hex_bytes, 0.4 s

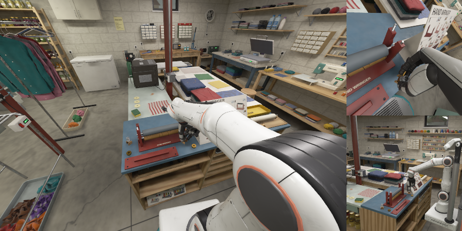R 74 570 492, -12 98 -13, 72 17 67, 22, tips 21 46 176, 34 88 178, 8 89 177, -14 60 80, -31 60 73. Base. Camera 676, 0 62 79, 100 0 0

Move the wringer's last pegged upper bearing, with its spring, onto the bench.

7F783B9E87F27DF71CF34800800800800800800800800800800800800800800800800800800
